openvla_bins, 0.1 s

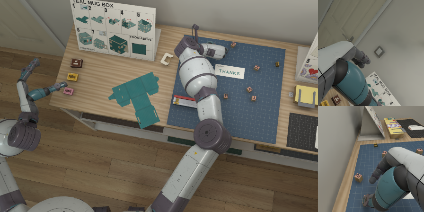R 300 -294 1521, 31 -30 90, 90 40 -18, 17, tips 21 32 154, 23 84 155, 8 54 93. L -411 -119 1128, 61 -66 44, 78 60 -17, 119, tips 21 13 152, 30 -130 154, 6 -130 154. Base. Camera 1483, -8 -26 -96

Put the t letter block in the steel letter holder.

126 125 132 128 128 128 38 128 128 128 128 128 128 128 128 128 128 128 128 128 128 128 255 128 128 128 128 128 128 128 128 128 128 128 128
